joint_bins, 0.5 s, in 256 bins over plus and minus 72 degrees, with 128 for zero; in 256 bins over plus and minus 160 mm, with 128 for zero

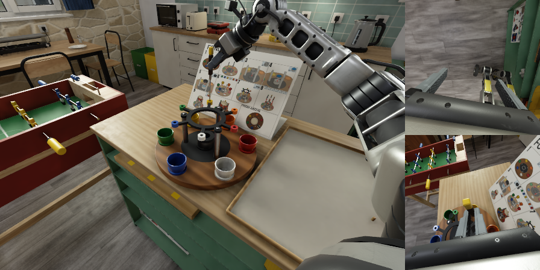R joints 75 64 -47 79 -96 72 -8, 588 -415 271, 67 22 -71, 31 -95 -1, 11. L joints 118 78 -94 121 -73 106 -135, 330 330 231, 0 0 -100, 0 -100 0, 110. Torso joints 385. Base. Head -34 37. Camera 112 -49 452, 66 -45 -61, -56 -83 0

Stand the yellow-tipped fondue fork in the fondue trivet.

123 130 128 130 129 123 128 0 128 128 128 128 128 128 128 255 128 128 128 128 128 128
